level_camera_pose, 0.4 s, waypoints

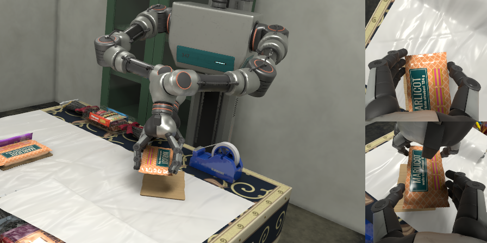R -2 523 1167, -10 57 -81, -98 -17 0, 86, tips 0 -55 145, 23 48 147, 0 49 147, -23 53 146. L -5 523 1050, 1 86 -52, -98 11 16, 89, tips 0 55 145, 23 -47 147, 0 -52 147, -23 -52 147. Base. Camera 1365, 5 34 94, 99 -13 0
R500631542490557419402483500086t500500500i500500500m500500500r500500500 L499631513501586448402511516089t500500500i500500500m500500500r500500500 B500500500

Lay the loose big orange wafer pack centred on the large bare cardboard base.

R501631542493557418402483497071t500505501m500498500r500496500 L501631513503586448401511513074t500492500m500505500r500505500
